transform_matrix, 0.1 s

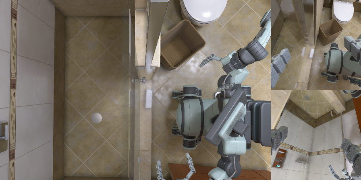R 232 -234 1197, 46 35 -82, -58 81 2, 116. L 393 115 1216, 11 -73 -67, -93 -31 18, 116. Camera 524 -162 2293, 3 -1 -100, -100 -1 -3
right matrix: -0.667 -0.584 0.463 0.232 -0.469 0.812 0.348 -0.234 -0.579 0.015 -0.815 1.197; gripper: 0.116
left matrix: 0.344 -0.932 0.110 0.393 -0.606 -0.310 -0.732 0.115 0.717 0.185 -0.672 1.216; gripper: 0.116

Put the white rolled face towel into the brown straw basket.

right matrix: -0.670 -0.611 0.421 0.239 -0.488 0.790 0.370 -0.234 -0.559 0.043 -0.828 1.182
left matrix: 0.325 -0.937 0.128 0.395 -0.619 -0.313 -0.720 0.099 0.715 0.155 -0.682 1.218
